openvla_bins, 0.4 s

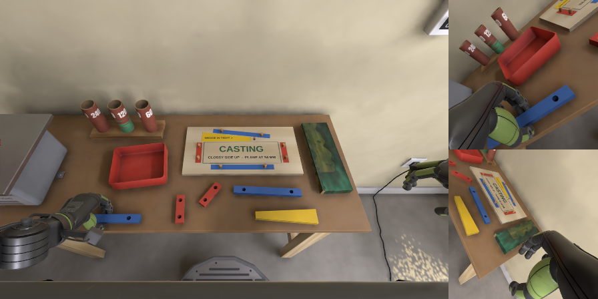R 419 98 453, 1 55 83, -50 -72 48, 50, tips 15 14 124, 24 79 125, 6 79 125, -10 40 66, -22 39 60. L -331 187 600, 1 56 83, 0 83 -56, 24, tips 14 -25 125, 24 -64 126, 6 -66 125, -10 -40 67, -21 -39 60. Base. Head 0 56. Camera 1397, 0 -56 -83

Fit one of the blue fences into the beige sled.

128 128 128 128 128 128 133 128 128 128 128 128 128 128 128 128 128 128 128 128 128 128 128 128 128 128 128 128 13 128 128 128 128 128 127 128 133 128 128 128 128 128 128 128 128 128 128 128 128
